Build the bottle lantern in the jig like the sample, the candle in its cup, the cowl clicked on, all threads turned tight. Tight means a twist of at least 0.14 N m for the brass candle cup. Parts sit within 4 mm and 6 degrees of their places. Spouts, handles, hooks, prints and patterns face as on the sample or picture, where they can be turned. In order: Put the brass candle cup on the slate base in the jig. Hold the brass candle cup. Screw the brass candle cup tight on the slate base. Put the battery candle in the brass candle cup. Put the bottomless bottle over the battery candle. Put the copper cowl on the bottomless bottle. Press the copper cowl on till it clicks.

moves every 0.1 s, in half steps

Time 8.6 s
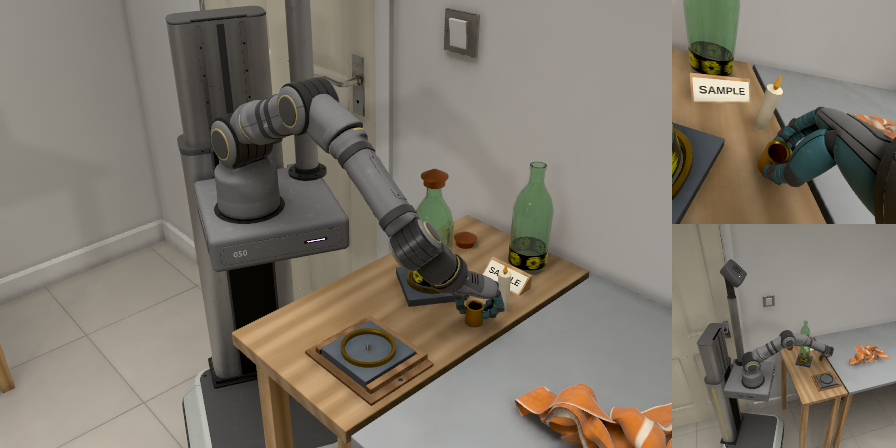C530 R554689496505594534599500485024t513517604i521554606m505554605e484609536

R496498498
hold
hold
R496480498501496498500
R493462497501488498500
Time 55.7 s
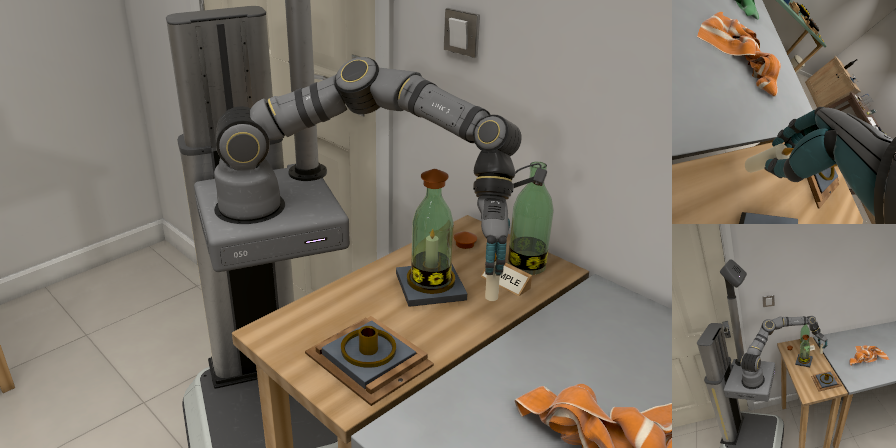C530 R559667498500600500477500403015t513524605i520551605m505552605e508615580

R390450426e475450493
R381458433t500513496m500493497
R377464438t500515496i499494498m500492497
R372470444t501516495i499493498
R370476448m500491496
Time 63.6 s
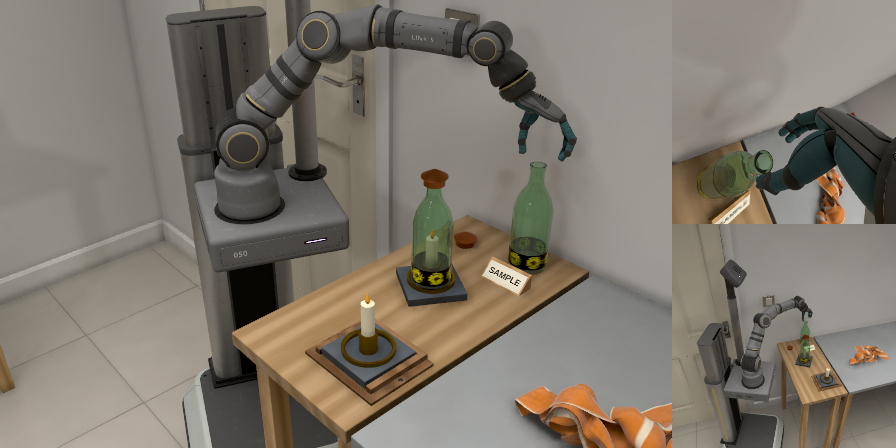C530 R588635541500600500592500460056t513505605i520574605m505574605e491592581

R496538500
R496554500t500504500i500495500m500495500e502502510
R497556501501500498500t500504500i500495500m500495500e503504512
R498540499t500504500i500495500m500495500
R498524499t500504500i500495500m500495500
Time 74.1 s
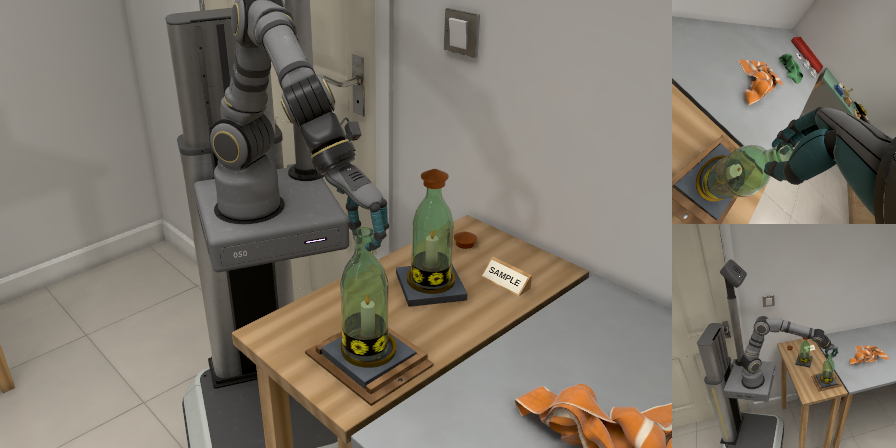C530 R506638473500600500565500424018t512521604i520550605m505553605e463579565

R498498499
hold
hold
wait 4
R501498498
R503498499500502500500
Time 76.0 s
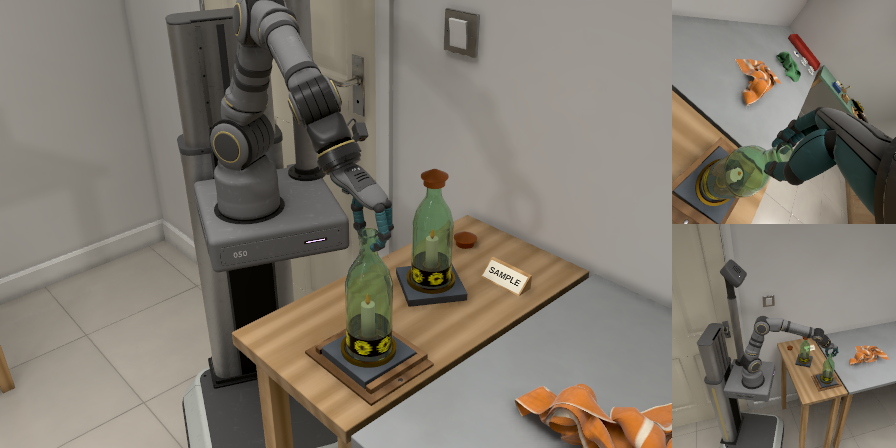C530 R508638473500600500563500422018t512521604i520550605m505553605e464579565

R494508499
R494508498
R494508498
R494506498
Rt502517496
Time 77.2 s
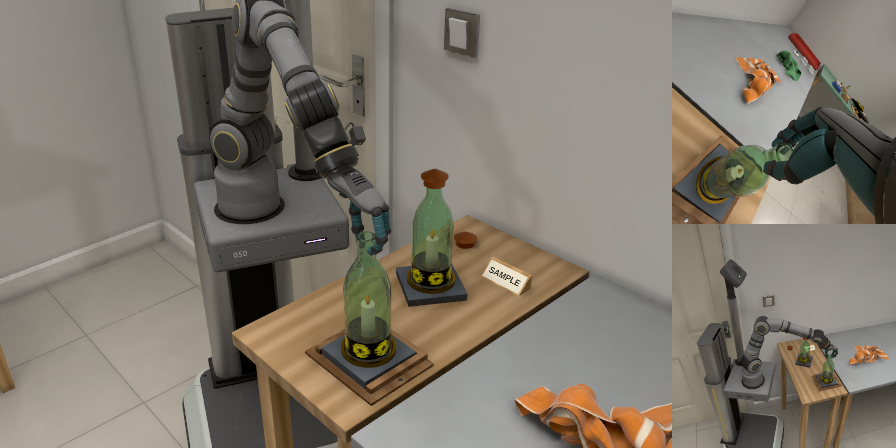C530 R507640473500600500562500422019t513521605i520551605m505553605e463579565

R498500499500502500500t500503499i500499499m500498499
Rt500499500i500501500m500501500
R498496499t500499500i500501500m500501500
R498486499t500498500i500502500m500502500
R500472500500498500500t500498500i500502500m500502500
R503462503500496500500t500495500i500509500m500506500
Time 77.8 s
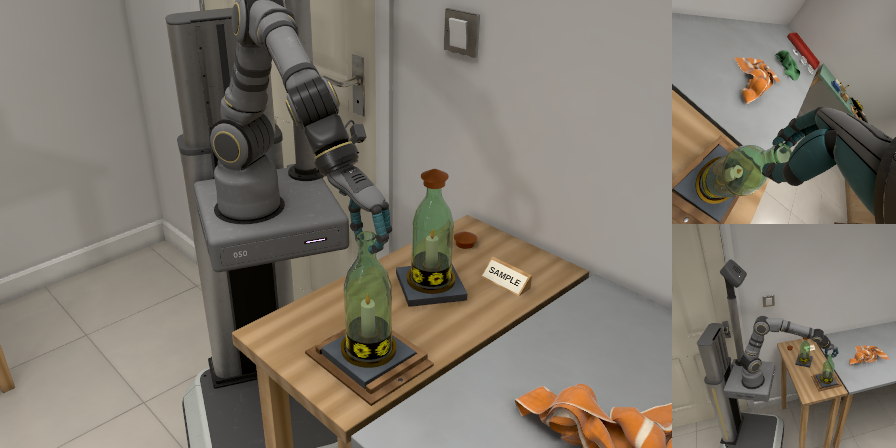C530 R507638473500600500562500422025t513517605i520554605m505556605e463579565

R508456512502494501500t500489500i500517500m500512500
R523458538500490500500t499486500i500520500m500516500
R539464565500486500500t499484500i500518500m500517500
R556470592500482500500t500486500i500514500m500516500
R566474609502480501500t500492500
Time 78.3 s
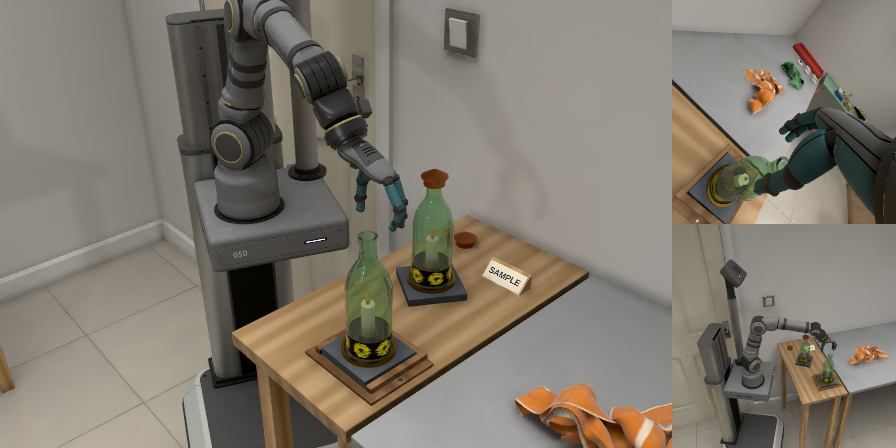C530 R512631482500600500567500426067t512498605i520579606m505578606e459577569

R572478621502478501500t500498500
R575482624500478500500
R576486627500478500500
R576490627500478500500
R576498627503478499500
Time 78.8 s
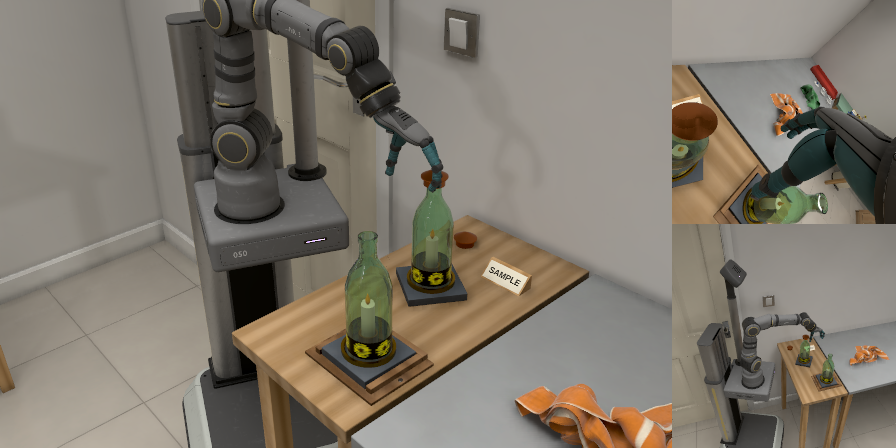C530 R527627506500600500577500437074t513496605i520583606m505583606e449575575

R574508626503476499500
R575522624503476499500
R573536623500474500500
R571550618500474500500
R567566612500474500500
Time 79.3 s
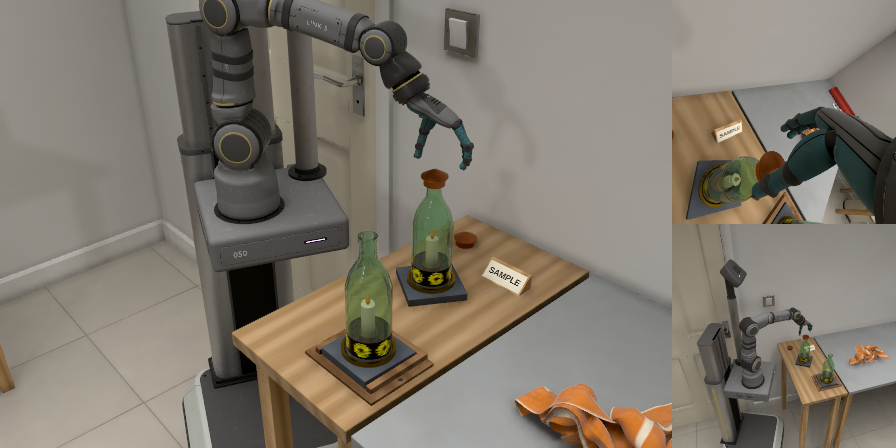C530 R542632530500600500587500450074t513496605i520583606m505583606e449575577

R562580603503474499500
R556594596503474499500
R551604588503474499500
R546614581500474500500
R542620575500474500500
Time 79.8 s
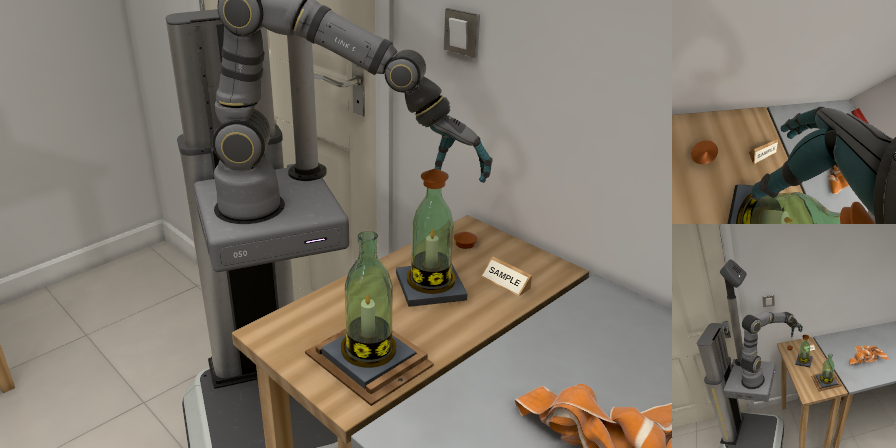C530 R554650549499600500594501466074t513496605i520583606m505583606e458576577

R538624569501474498500
R533626560501476498500
R527626549501478498500
R517610531500482500500
R509588519500486500500
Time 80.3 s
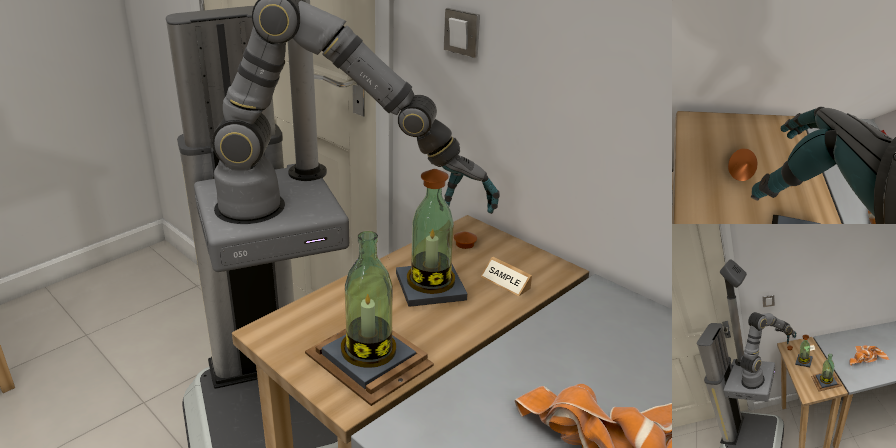C530 R560674561499600500598501482074t513496605i520583606m505583606e473580576

R503554508
R498528504
hold
R498502499
hold
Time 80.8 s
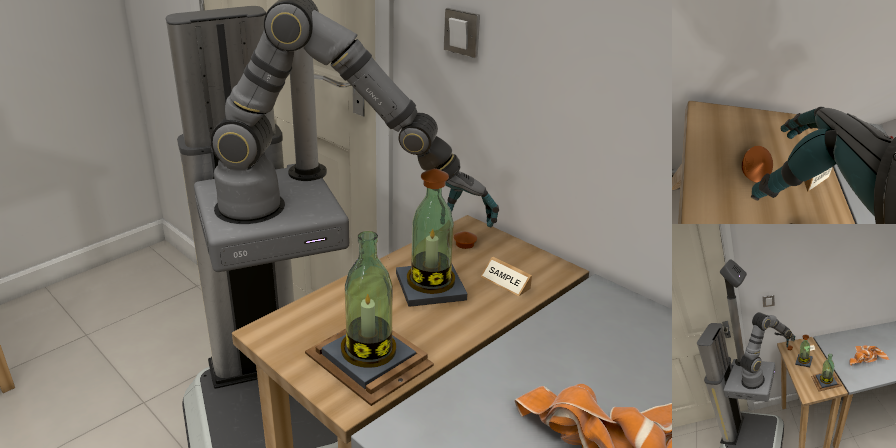C530 R561682562499600500599501485074t513496605i520583606m505583606e477582574

hold
R499518497501500498500t500501500i500498500m500498500
R497538497t500503500i500496500m500496500
R497554497i500496500m500496500
R496556498i500496500m500496500
R498540499t500502500i500496500m500496500
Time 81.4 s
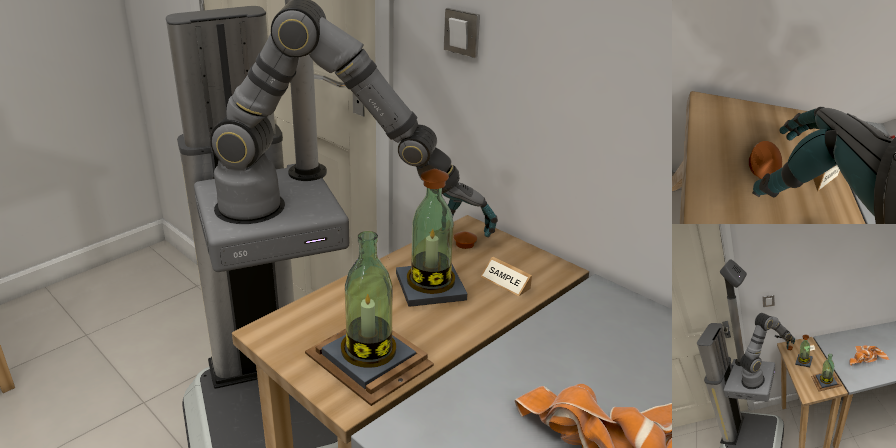C530 R561688562500600500599500485066t513499605i520578606m505579606e480585571

R498522499i500496500m500495500
Rt500502500i500496500m500495500
Ri500496500m500495500
Rt500502500i500496500m500495500
Ri500496500m500495500
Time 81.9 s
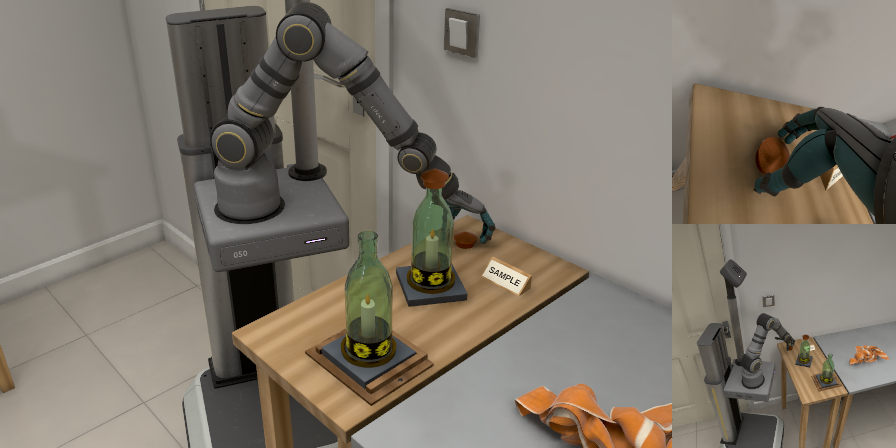C530 R561691562500600500599500485057t513502605i520572606m505571606e482586570

Ri500496500m500495500
Rt500501500i500496500m500495500
Ri500495500m500494500
Rt500501500i500495500m500494500
Ri500495500m500494500
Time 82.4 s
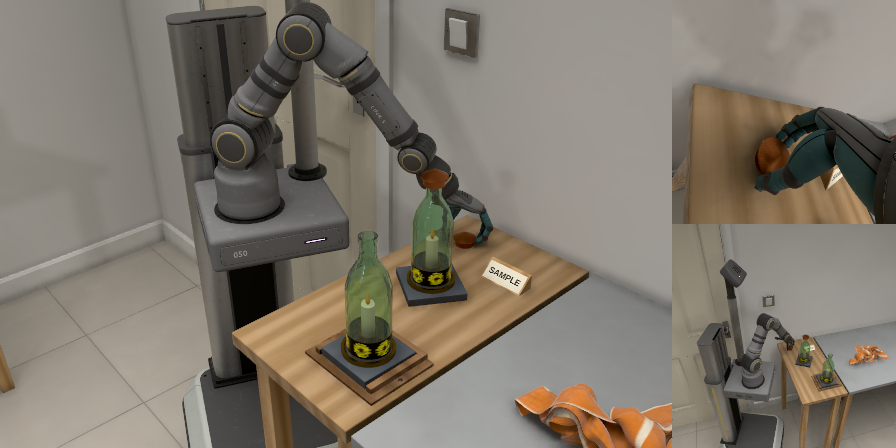C530 R561691562500600500599500485048t513504605i520565606m505563606e482586570

Rt500501499i500494499m500494499
Rt500497499i500494499m500499499
Ri500495500
Ri500496500m500501500
Rt500506500i500501500m500498500
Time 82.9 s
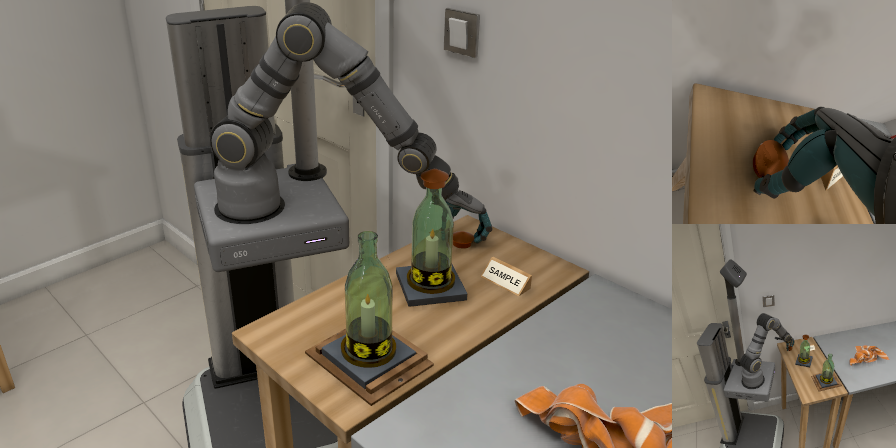C530 R561691562500600500599500485046t513500604i520558605m505560605e482586570

Rt500511500i499500499m500496499
Rt500512500i499499499m500496499
Ri499495499m500494499
hold
hold
R498480499
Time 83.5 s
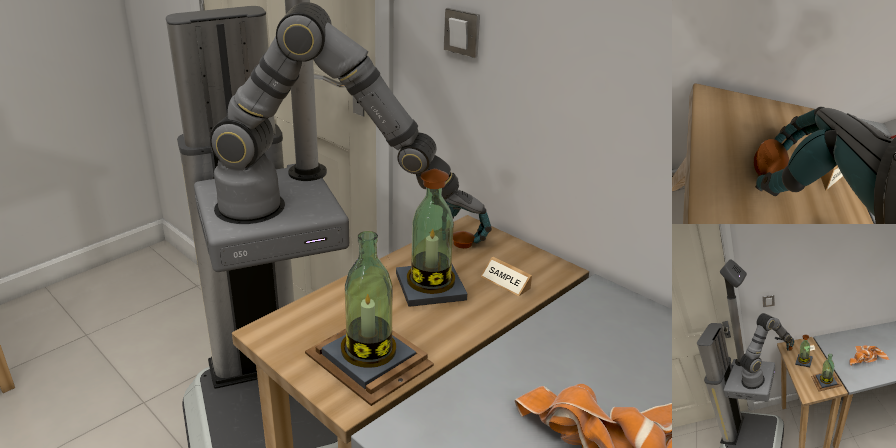C530 R561691562500600500599500485042t513504604i520559605m505559605e482586570

R498460495
R502430481500504500500
R505406463500506500500
R510390441500510500500
R513384425500512500500e460480511
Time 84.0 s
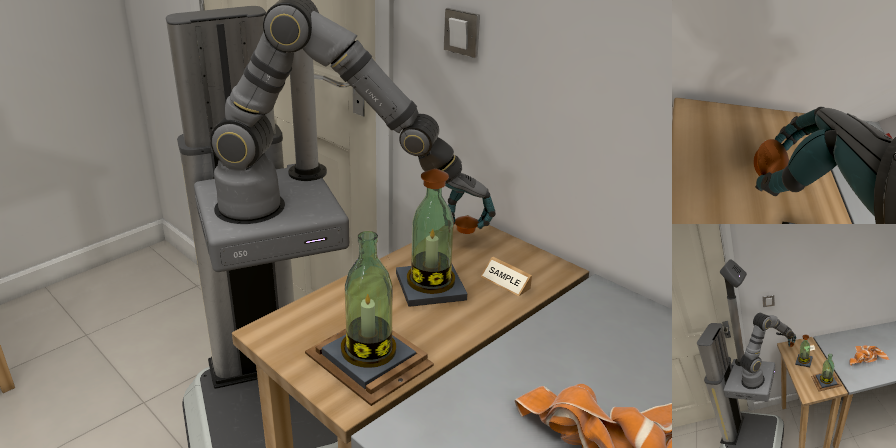C530 R561679558500600500599500483042t513504604i520559605m505559605e476582572

R515384411500514500500e472486505
R516386402500514500500e481492498
R514388397500514500500e491496492
R510392391500516500500
R498396388500516500500
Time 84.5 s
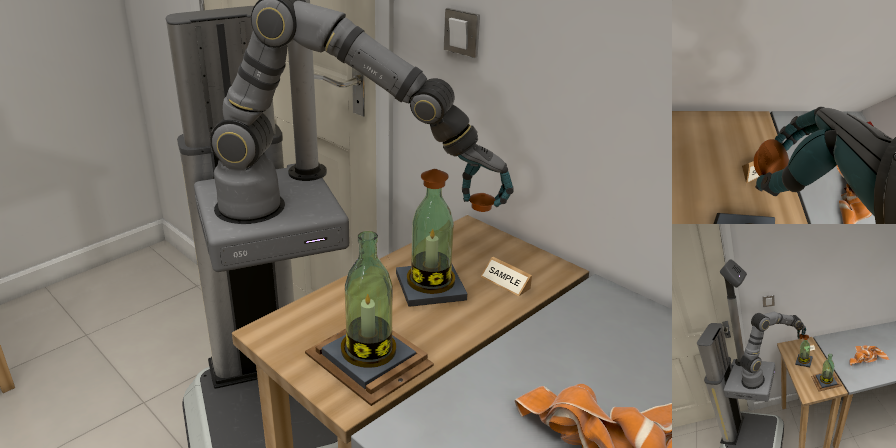C530 R565657539500600500596500473042t513504604i520559605m505559605e472580572

R484400386500518500500
R468406384500518500500
R452414385501518498500
R434424386500518500500
R421432391500518500500
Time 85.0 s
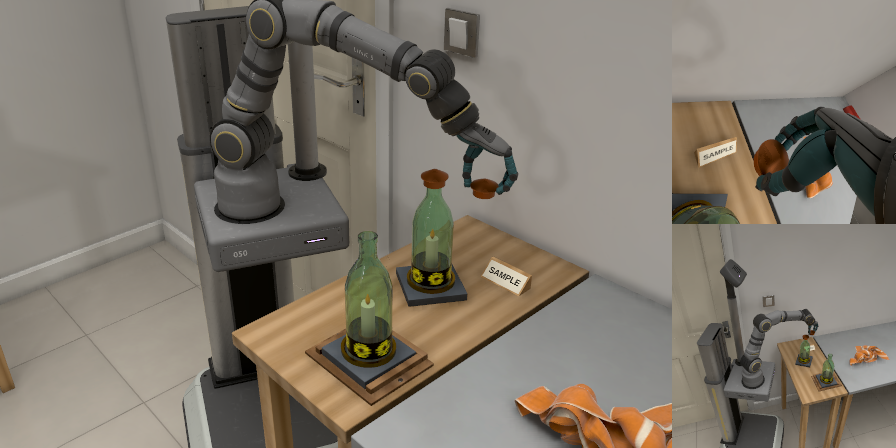C530 R559639517500600501593500462042t513504604i520559605m505559605e470580568

R408440395500516500500
R398448399500516500500
R390454402500516500500
R386460407500516500500
R382466410500516500500
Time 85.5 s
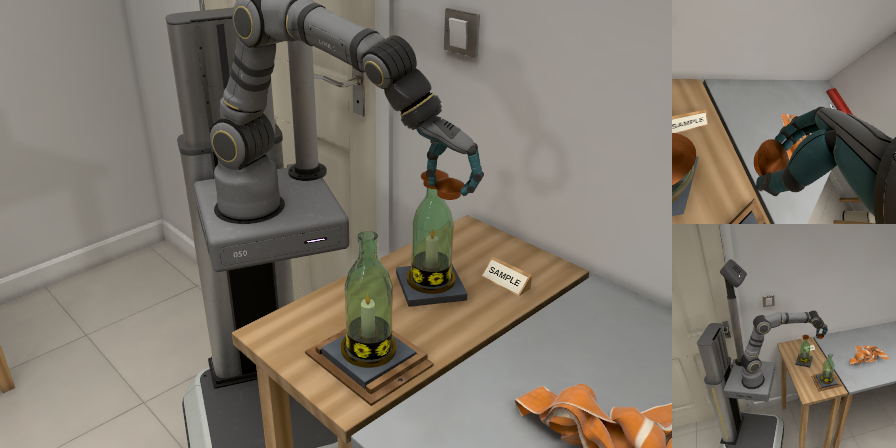C530 R540629497500600501588500452042t513504604i520559605m505559605e464579566

R381470412500516500500
R378474410500516500500
R379478413500516500500
R385486418500516500500
R398496428499516502500
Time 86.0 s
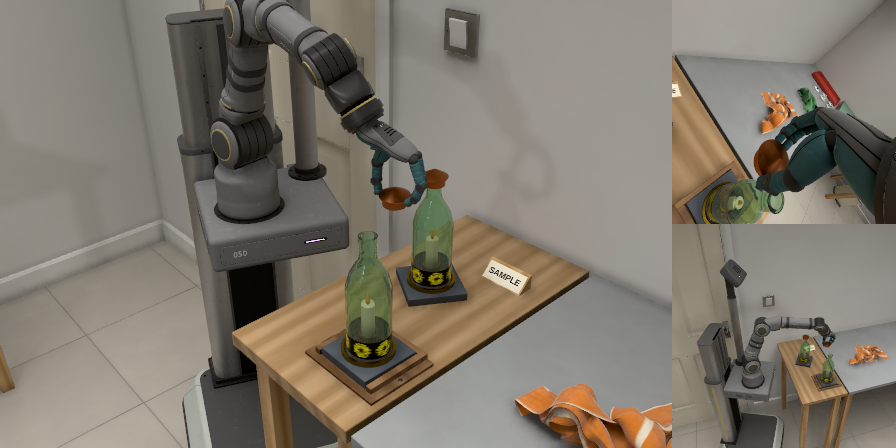C530 R517624480501600501582500443042t513504604i520559605m505559605e460578563

R425512446499514502500
R452524464
R475524483500506500500
hold
hold
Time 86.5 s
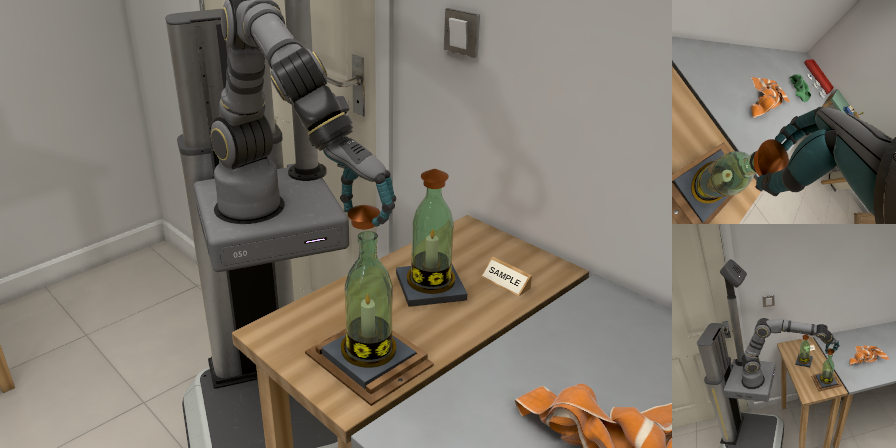C530 R507627473500600500578500438042t513504604i520559605m505559605e459579561

hold
hold
hold
R501502498497500501500
R503506499
R505510498495500502500
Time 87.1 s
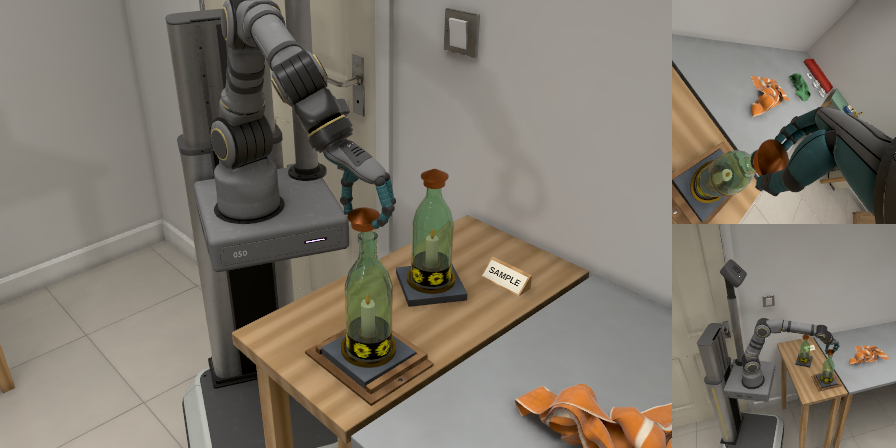C530 R507628473500600499578500437042t513504604i520559605m505559605e459579561

R505512498495500502500
R505512498493500501500
R505512498
R503512499496500500500
R503512499
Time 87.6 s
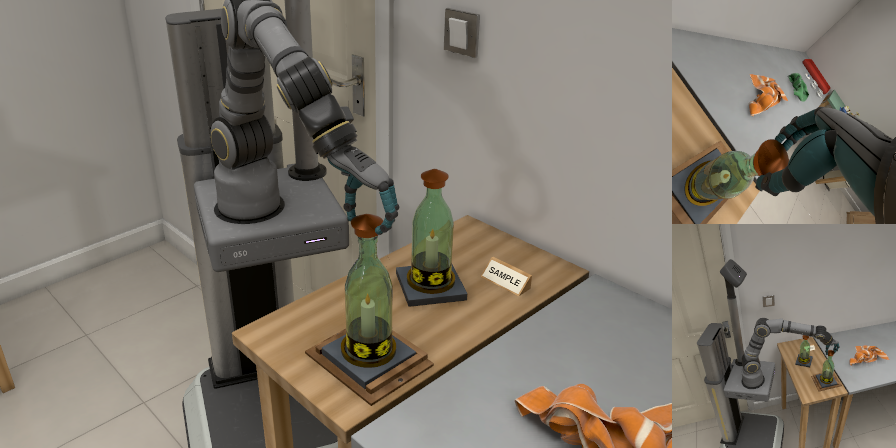C530 R508630472499600496578498437042t513504604i520559605m505559605e459579562

R500514500
R500514500
R498514499i500496500m499494498
R498514499
R498514499
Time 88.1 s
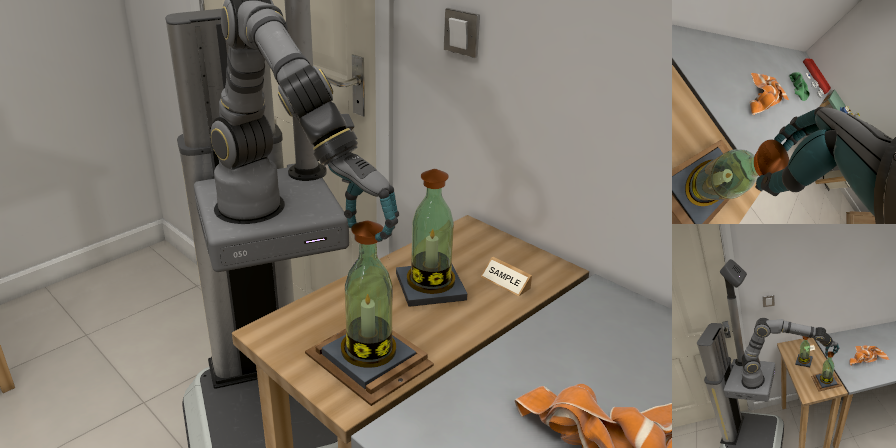C530 R508633473499600495578498437042t513504604i520559606m505559605e459579562

R500514500
R500514500t501510500i500496499
R498514499
R498510499
hold
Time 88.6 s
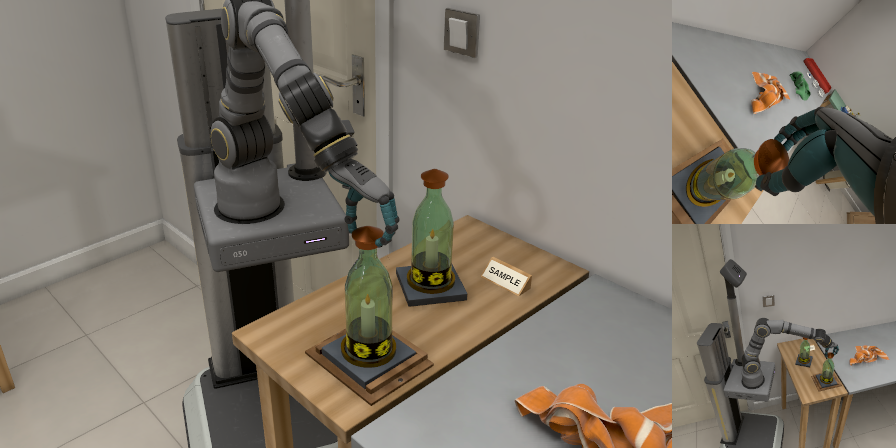C530 R508636473499600495578498437042t513504604i520559605m505558605e459579561

R498498499
hold
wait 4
R498500499500498500500t500507501i500497500m500496499
Rt500502500i500499500m500499500
R495496502502498501500t500499500i500501500m500501500
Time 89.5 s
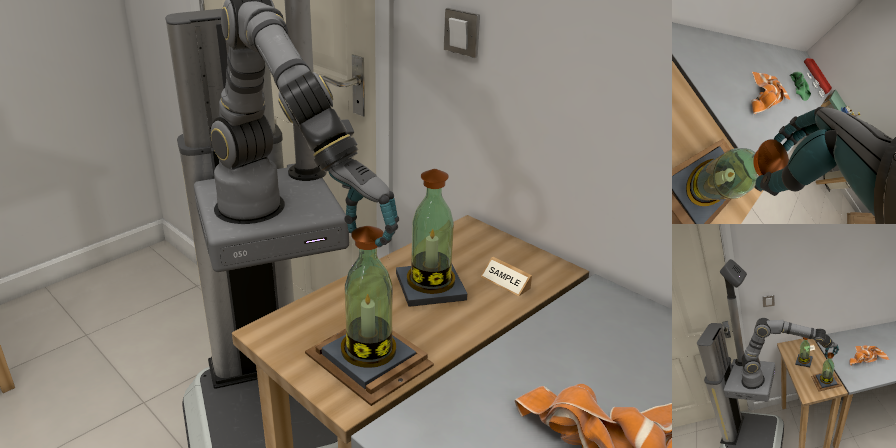C530 R508635473499600495578498438043t513503605i521559606m505559605e459579561

R491490505504500500500t500499500i500502500m500502500
R489478504507502499500t500498500i500502500m500502500
R493468501508502497500t500497500i500503500m500502500
R496472498i500506500m500506500
Rt500501500i500510500m500509500
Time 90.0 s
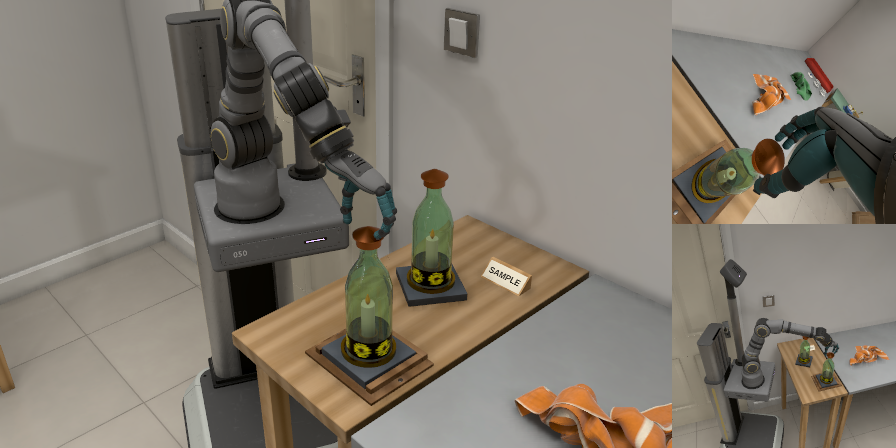C530 R507632473500600499578500437050t513500604i521563606m505563606e459579561

Rt500504500i499508500
Rt499505500
Rt499505500m501502499
Rt500504500
Rt500503500i500499500m501497500
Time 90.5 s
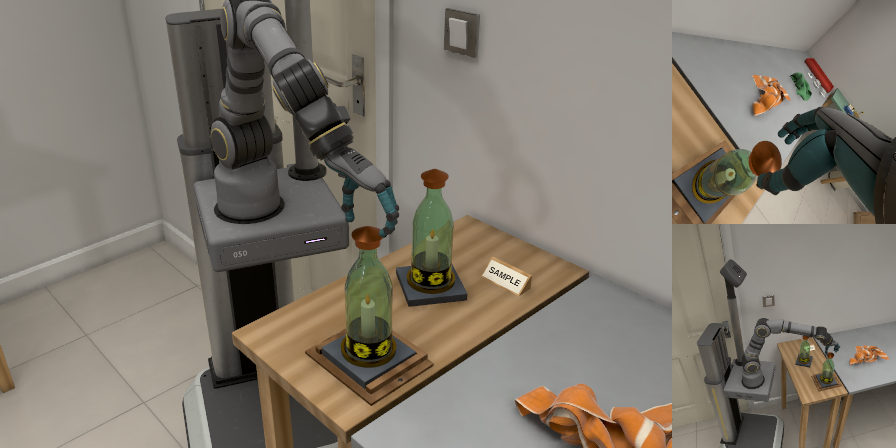C530 R507631473500600500578500437052t513506604i520571606m505571605e459579561

R499498502t500508500i500493499m500491500
R499498502502500501500t500513500i500490499m500488500
Rt500512500i500488500m500488500
R498500499t500511500i500491500m500495500
R498502499t500503500i500496500m500497500
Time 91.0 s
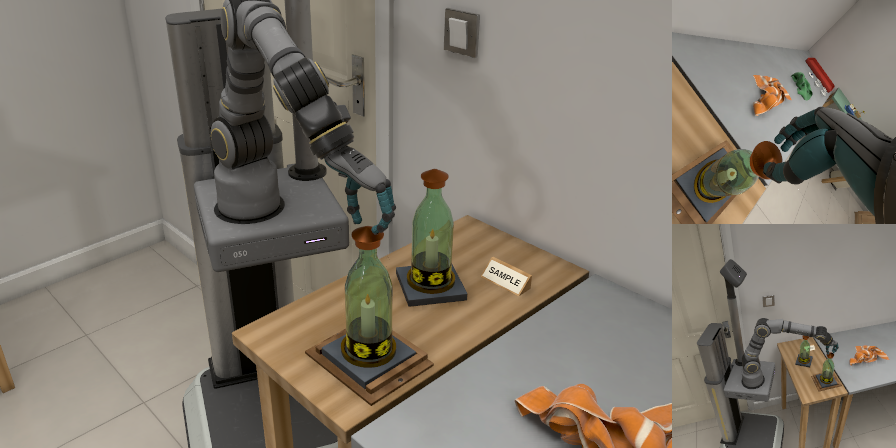C530 R507631474500600500578501437024t513521605i520558605m506557605e459579561

Rt500503500i500497500
R498506499t500502499m500497499
R498512499t501513497i499493499m500493498
R498520499t500502500i500499500m500499500
R498524499t501509498i500495499m500496499
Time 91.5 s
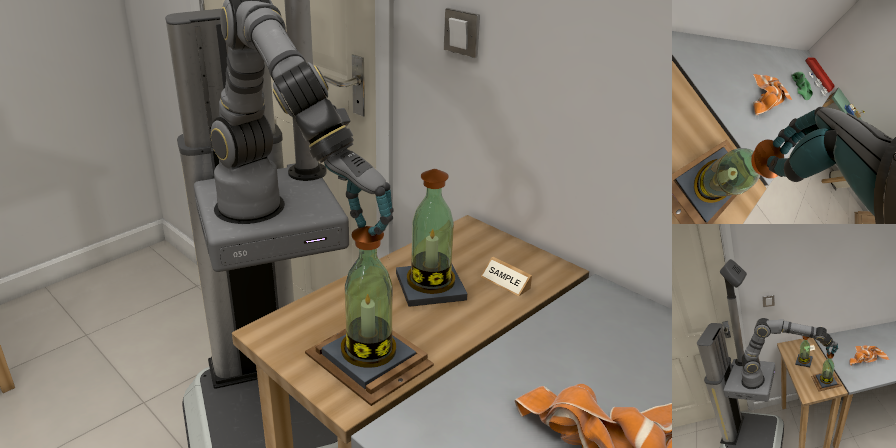C530 R507632474500600500578500437013t513527603i519553605m506553604e459579561

R500528500t499495501i501503500m500504501
R501532498t499494502m500504502
Rt499493502i500504501
Rm500505503
Rt499495501
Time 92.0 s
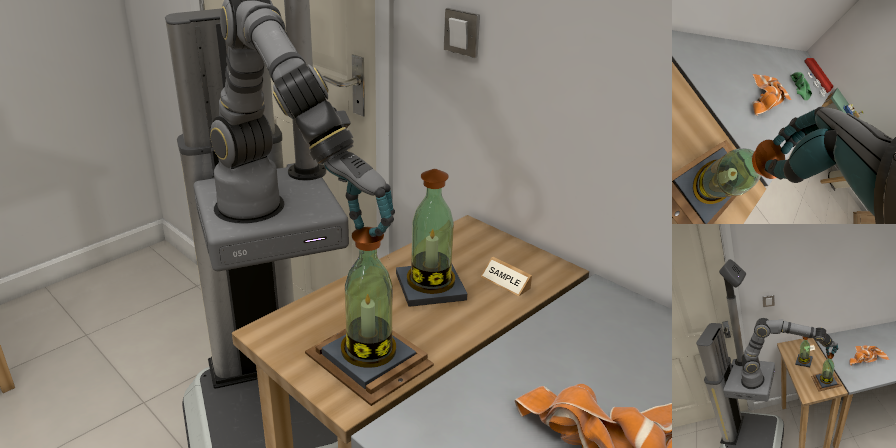C530 R507633474500600499578499437019t513522605i520556605m505553602e459579561

Rt500496501m500506504
Rm500507505
Rt500498501m500508506
R496524498t500496500i500503500m500513506
R496506498t500490500i500508500m500521506
R496484500t500482499i500513500m500530504
R492454509t500477498i500516500m500534500
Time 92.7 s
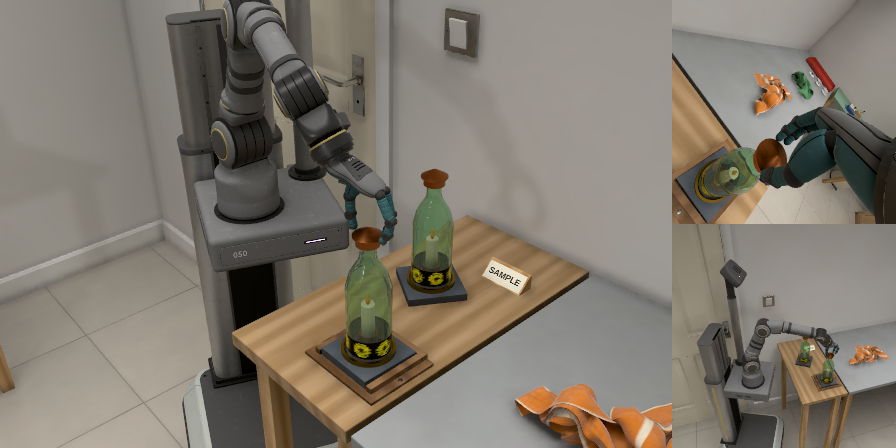C530 R507633473500600500578500437050t512508605i520566606m505576608e459579561

R486424522t500486499m500512498
R475422542t500497499m500497498
R466432557t500504500m500490499
R460442568502500501500
R456448572
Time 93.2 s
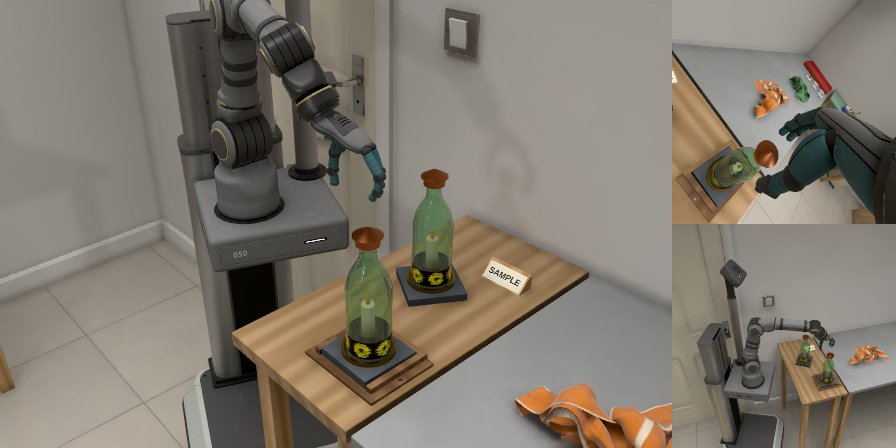C530 R502619483500600500578500437061t512502604i520575606m505577605e453576569

R461456566
R466466553
R479478534
hold
R495496507
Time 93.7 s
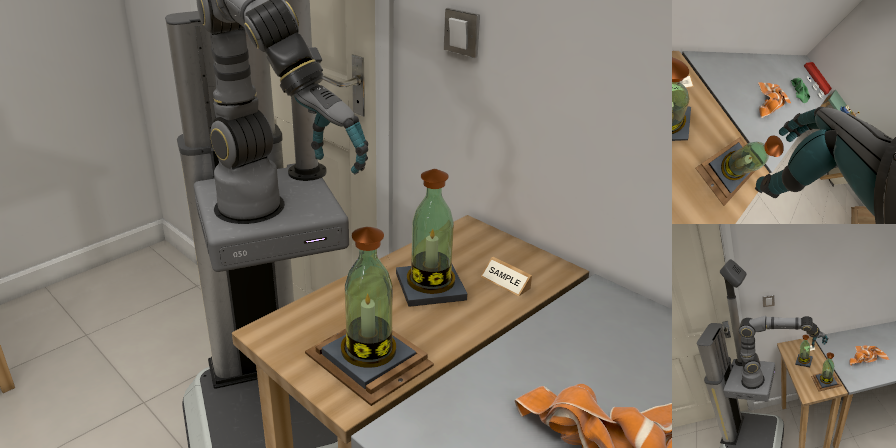C530 R497613491500600501578501437060t512503604i520575606m505576605e446575577

hold
hold
hold
hold
hold
